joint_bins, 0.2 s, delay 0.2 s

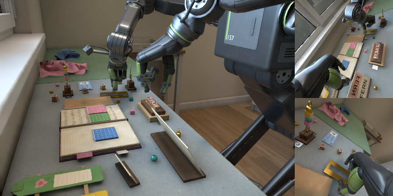R joints 101 18 -126 82 -89 94 -22, 505 -206 31, 0 1 -100, -15 -99 -1, 34, tips 15 14 113, 15 82 116, 6 44 74, -10 40 66, -21 39 59. L joints 119 52 -122 113 91 -40 21, 478 158 150, -1 -1 -100, -76 65 1, 14, tips 15 -26 125, 15 -68 125, 6 -43 74, -10 -40 66, -22 -39 60. Torso joints 345. Base. Camera 681 650 330, -33 -87 -36, -94 34 2

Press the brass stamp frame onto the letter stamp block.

126 127 128 127 127 127 129 97 128 128 128 128 128 128 128 128 128 127 128 128 128 128 128 128 128 128 128 128 128 128 39 128 128 128 128 128 128 128 128 128 128 128 128 128 128 128 128 128 128 128
